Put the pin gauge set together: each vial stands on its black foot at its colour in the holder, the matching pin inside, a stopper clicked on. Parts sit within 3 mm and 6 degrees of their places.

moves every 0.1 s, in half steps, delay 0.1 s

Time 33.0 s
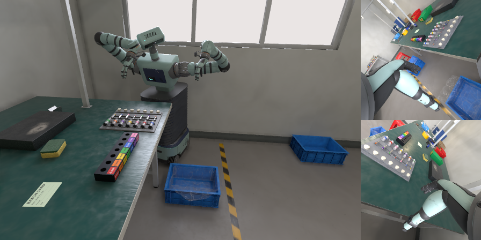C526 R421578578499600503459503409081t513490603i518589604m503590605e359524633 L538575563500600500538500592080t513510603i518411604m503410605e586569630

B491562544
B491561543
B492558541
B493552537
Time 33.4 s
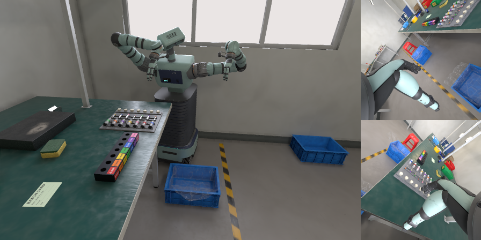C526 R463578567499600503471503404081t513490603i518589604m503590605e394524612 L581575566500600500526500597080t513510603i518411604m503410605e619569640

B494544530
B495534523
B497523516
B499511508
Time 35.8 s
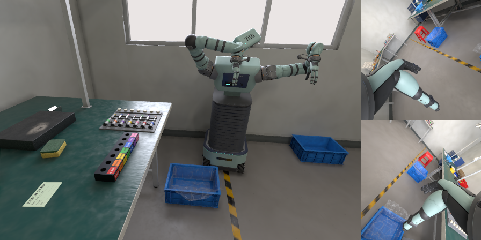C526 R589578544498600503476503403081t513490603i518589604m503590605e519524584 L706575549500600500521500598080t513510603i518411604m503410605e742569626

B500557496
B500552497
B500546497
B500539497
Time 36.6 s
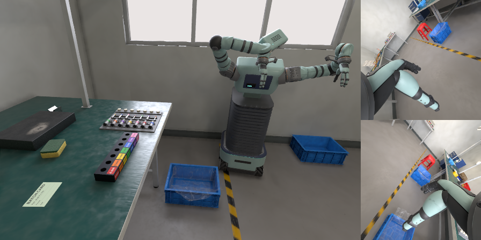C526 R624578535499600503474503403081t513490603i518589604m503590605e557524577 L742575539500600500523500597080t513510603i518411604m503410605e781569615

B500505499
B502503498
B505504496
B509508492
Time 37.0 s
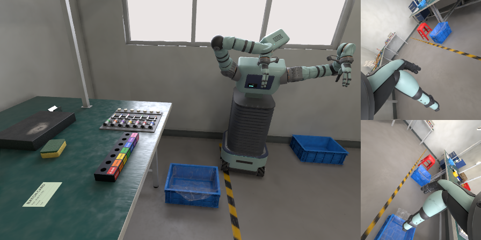C526 R625578535499600503473503404081t513490603i518589604m503590605e560524577 L743575538500600500523500597080t513510603i518411604m503410605e784569613

B513512489
B516515486
B520518484
B523521481
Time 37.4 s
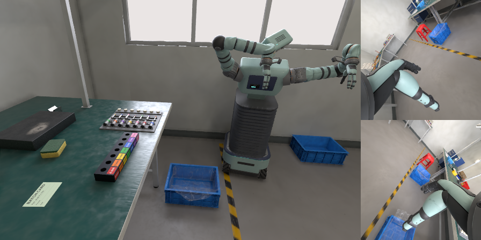C526 R626578529499600503470503405081t513490603i518589604m503590605e562524573 L743575527500600500527500596080t513510603i518411604m503410605e786569603

B526524477
B529527475
B532530473
B535532470
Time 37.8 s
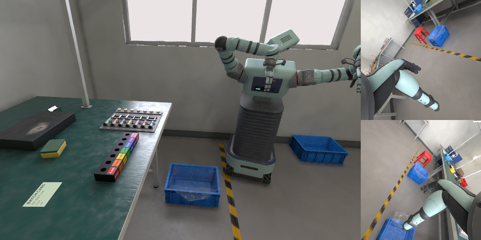C526 R625578517499600503463503407081t513490603i518589604m503590605e564524566 L742575507500600500533500594080t513510603i518411604m503410605e790569581

B538535467
B541537466
B543539464
B545541462
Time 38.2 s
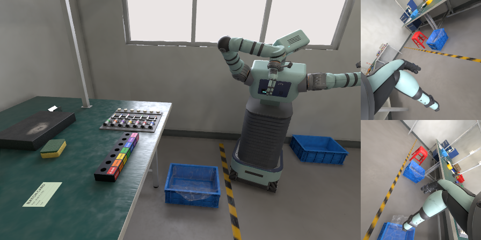C526 R623578501499600503454503411081t513490603i518589604m503590605e567524556 L738575479500600500543500590080t513510603i518411604m503410605e793569548

B547542460
B549544459
B551545458
B552546456
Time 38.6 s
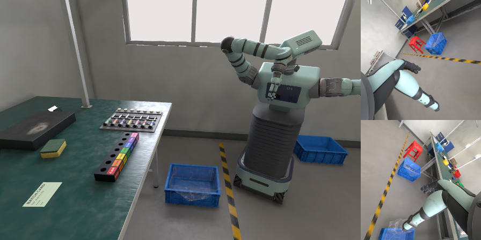C526 R617578481500600503443503418081t513490603i518589604m503590605e569524543 L729575445500600500554500584080t513510603i518411604m503410605e793569508

B553547455
B554548455
B555549455
B555549454
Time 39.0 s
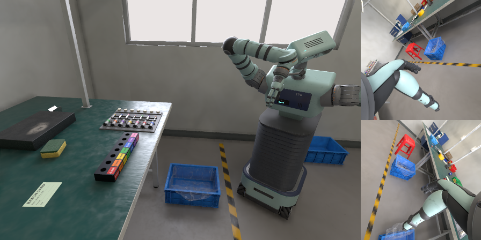C526 R609578460500600503432503426081t513490603i518589604m503590605e569524528 L715575409500600500565500576080t513510603i518411604m503410605e786569463

B555549454
B555549454
B555548454
B554548455
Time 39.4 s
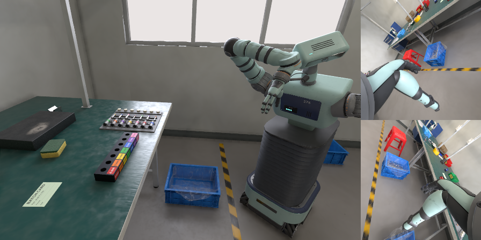C526 R597578439501600504423503437081t513490603i518589604m503590605e568524513 L694575373500600500575500566080t513510603i518411604m503410605e773569417

B553547456
B552546456
B550545458
B549544459
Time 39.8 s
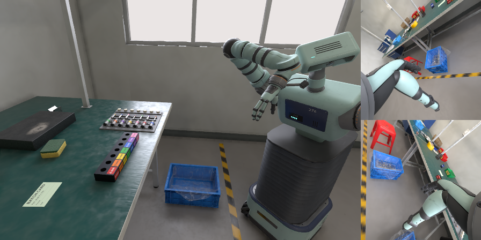C526 R583578422501600503415503448081t513490603i518589604m503590605e564524499 L671575343500600500583500555080t513510603i518411604m503410605e754569375

B547542460
B545540462
B543539464
B540537466
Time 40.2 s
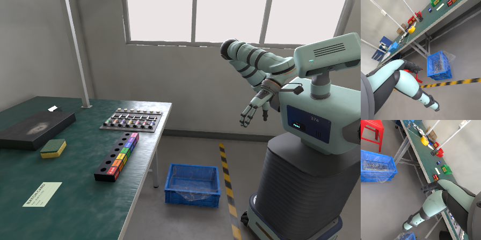C526 R568578408502600503409503458081t513490603i518589604m503590605e559524486 L646575319500600500589500545080t513510603i518411604m503410605e733569341

B537534468
B535532471
B532529473
B529526475
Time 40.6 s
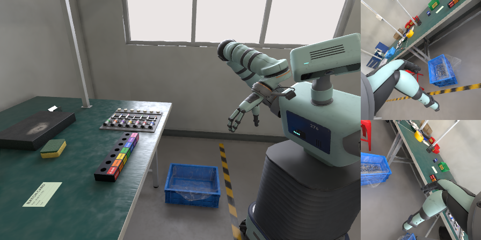C526 R556578398502600503406503467081t513490603i518589604m503590605e554524477 L625575303500600500593500536080t513510603i518411604m503410605e712569314

B526524478
B522521481
B519518484
B516515487
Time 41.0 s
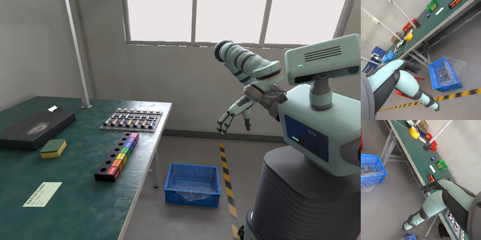C526 R547578392502600503404503474081t513490603i518589604m503590605e550524470 L610575292500600500595500530080t513510603i518411604m503410605e697569298

B512511490
B508508492
B505505495
hold
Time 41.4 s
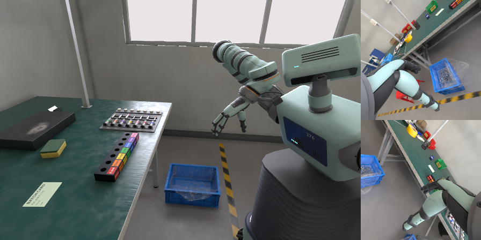C526 R543578390502600503403503476081t513490603i518589604m503590605e548524467 L602575288500600500596500527080t513510603i518411604m503410605e689569290

hold
hold
hold
hold
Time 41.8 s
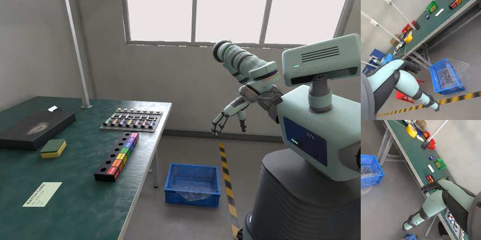C526 R543578390502600503403503477081t513490603i518589604m503590605e548524467 L602575288500600500596500527080t513510603i518411604m503410605e688569289

B501500499
B507502493
B518504484
B529505474
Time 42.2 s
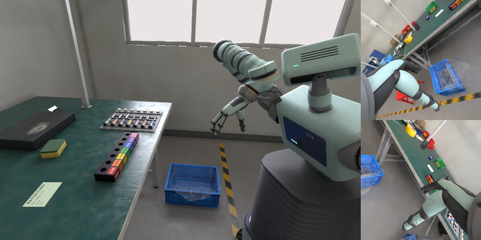C526 R540577391502600503402502479081t513490603i518589604m503590605e546524468 L597575288499600500597501525080t513510603i518411604m503410605e681569287

B539507464
B547508457
B554509451
B558509446
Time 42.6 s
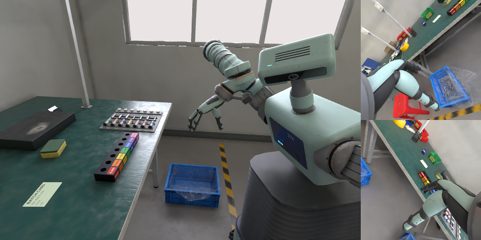C526 R521578396503600503401503489081t513490603i518589604m503590605e538524472 L567575288500600500599500514080t513510603i518411604m503410605e657569279

B561510444
B562510444
B560509445
B556509448
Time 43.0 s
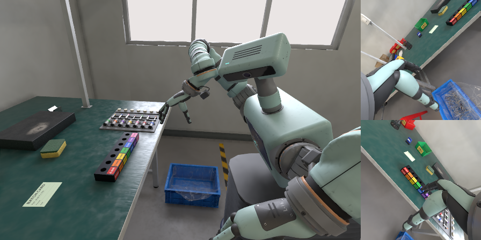C526 R495578410503600502400503507081t513490603i518589604m503590605e524524481 L521575295500600500600500497080t513510603i518411604m503410605e609569271

B550508454
B543507460
B534506469
B523505478
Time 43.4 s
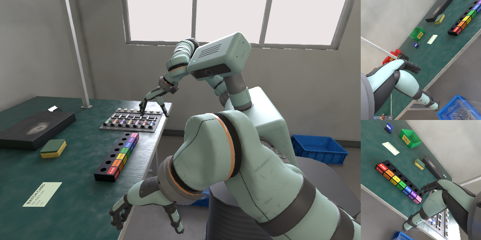C526 R476578424503600501402503520081t513490603i518589604m503590605e514524491 L486575307500600500599500483080t513510603i518411604m503410605e568569271

B512502488
hold
hold
hold
